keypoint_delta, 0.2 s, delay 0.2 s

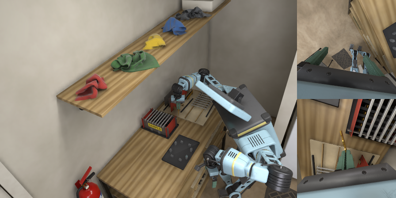R 87 1278 1464, 0 100 1, -99 0 13, 3. L 198 1190 734, 0 100 0, -11 0 99, 110. Base. Camera 2275, -8 62 78, 99 14 0

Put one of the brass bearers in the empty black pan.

R482500398495499503504499491 L500500500 B500500500
